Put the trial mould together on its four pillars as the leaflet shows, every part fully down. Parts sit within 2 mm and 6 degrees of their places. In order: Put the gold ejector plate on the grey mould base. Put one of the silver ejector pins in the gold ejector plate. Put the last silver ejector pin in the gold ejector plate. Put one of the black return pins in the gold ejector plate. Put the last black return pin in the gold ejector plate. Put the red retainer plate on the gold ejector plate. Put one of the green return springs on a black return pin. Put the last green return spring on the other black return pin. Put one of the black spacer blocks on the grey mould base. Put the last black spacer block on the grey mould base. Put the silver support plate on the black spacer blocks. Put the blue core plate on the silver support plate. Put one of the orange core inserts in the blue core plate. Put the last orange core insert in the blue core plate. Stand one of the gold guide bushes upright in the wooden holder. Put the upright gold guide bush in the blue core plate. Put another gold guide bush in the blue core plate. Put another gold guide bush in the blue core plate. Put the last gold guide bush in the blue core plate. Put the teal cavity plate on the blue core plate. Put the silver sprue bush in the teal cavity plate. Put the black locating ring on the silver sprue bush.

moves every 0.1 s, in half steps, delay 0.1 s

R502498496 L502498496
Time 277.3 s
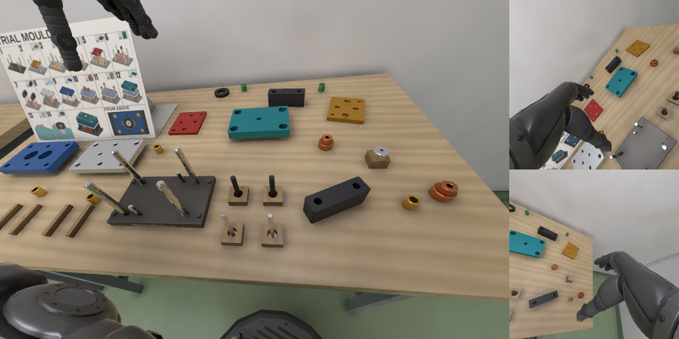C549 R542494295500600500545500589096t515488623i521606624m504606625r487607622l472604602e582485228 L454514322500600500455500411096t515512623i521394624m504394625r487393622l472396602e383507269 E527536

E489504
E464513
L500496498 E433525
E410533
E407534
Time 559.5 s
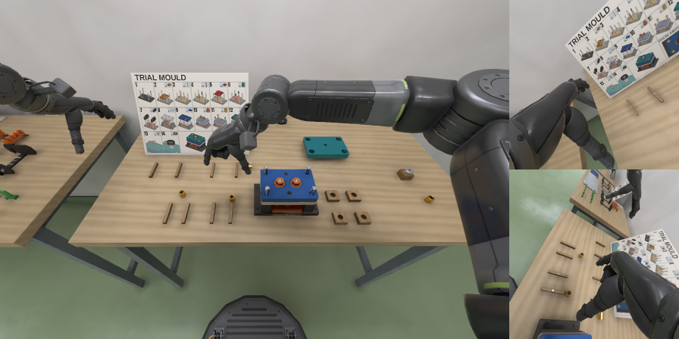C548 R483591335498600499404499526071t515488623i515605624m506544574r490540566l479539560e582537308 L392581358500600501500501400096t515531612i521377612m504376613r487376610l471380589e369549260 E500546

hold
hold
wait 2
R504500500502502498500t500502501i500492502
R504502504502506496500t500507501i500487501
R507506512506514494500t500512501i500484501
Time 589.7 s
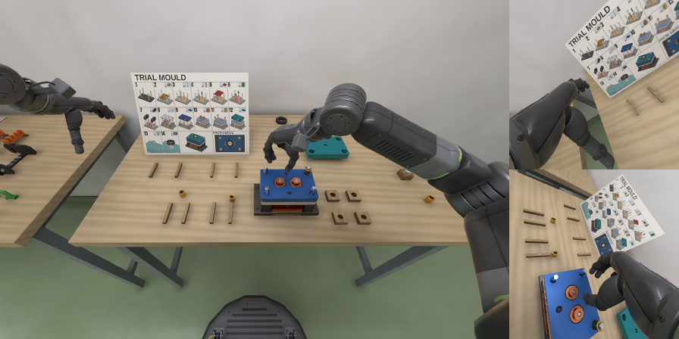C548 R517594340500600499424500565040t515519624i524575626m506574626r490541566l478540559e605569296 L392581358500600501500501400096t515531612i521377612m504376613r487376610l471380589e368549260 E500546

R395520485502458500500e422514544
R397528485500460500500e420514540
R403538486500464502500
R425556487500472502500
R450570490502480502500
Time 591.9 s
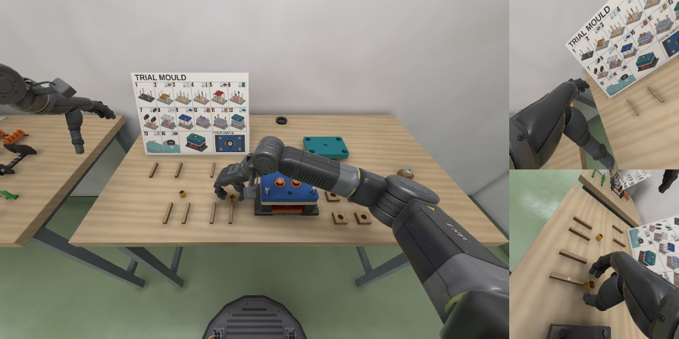C548 R484626335499600501403499526040t515519624i524575626m506575626r490541566l478540559e581586303 L392581358500600501500501400096t515531612i521377612m504376613r487376610l471380589e369549260 E500546

R502498498
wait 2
Rt500507500i500494500m500494500
hold
Rt500506500i500494500m500494500
Rt500505500i500494500m500494500
Rt500504500i500494500m500494500
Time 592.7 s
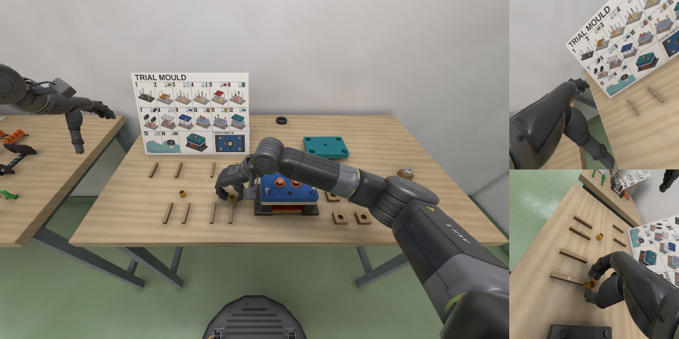C548 R484627335499600501403499526029t515525625i524569626m506569626r490541566l478540559e581587303 L392581358500600501500501400096t515531612i521377612m504376613r487376610l471380589e369549260 E500546

Rt500504500i500494500m500494500
Rt500504500i499494500m500494500
Rt500504500i499494500m500494500
Rt500505500i500494500m500494500
Rt500503499i500498499m500498499
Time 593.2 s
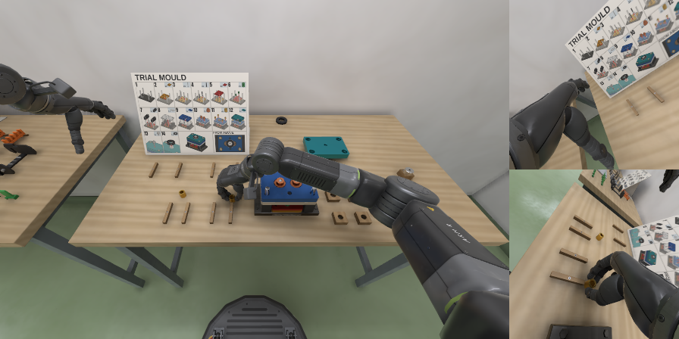C548 R484627335499600501404499526015t515531625i524560626m506560626r490541566l478540559e581587303 L392581358500600501500501400096t515531612i521377612m504376613r487376610l471380589e369549260 E500546

Rt500508497i499497498m500498498r500500498l501500499
Rt501513496i499496498m500496497r500500497l501500497
Ri499495498m500495497
Ri499493498r500500497l501500498
Rm500494498r500500497l500500498
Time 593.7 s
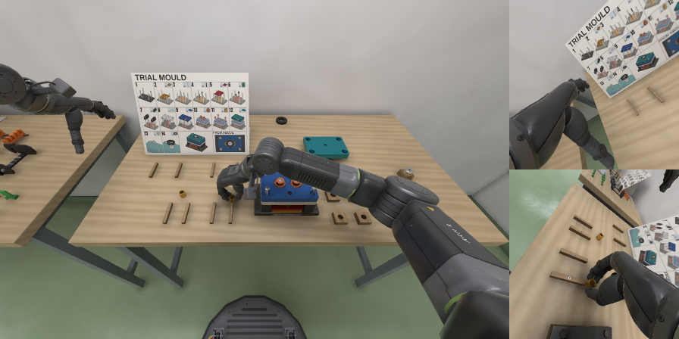C548 R484627335499600501403499526012t516532624i524560626m506559625r490541564l479540557e581587303 L392581358500600501500501400096t515531612i521377612m504376613r487376610l471380589e369549260 E500546

Rl500500498
Rr500500497l500500498
R502496498l500501498
R502488498r500501497l500501498
R502476498
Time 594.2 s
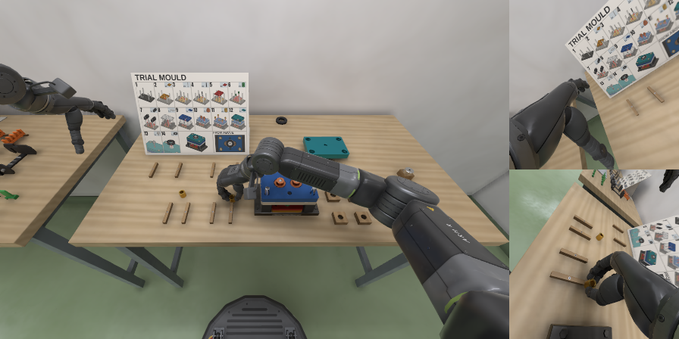C548 R484627335499600501404499526012t515532624i524559626m507559626r490541560l479540554e581587303 L392581358500600501500501400096t515531612i521377612m504376613r487376610l471380589e369549260 E500546

R510450496500504500500r500501498l500501498
R520426491500510500500
R541412482500522500500e538456502
R559410475500532500500i499494498r499501499
R571414473498538500500
